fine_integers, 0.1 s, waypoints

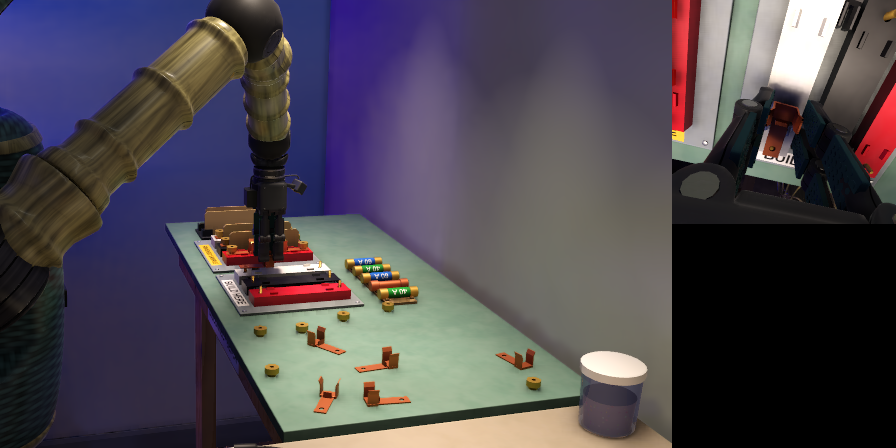R 661 308 71, 0 0 -100, -13 -99 0, 30. Base. Camera -19 -1398 621, 42 87 -26, 90 -43 3
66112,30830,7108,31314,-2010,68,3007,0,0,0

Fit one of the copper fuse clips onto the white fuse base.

66112,30830,6708,31320,-2009,77,2706,-3,0,-7
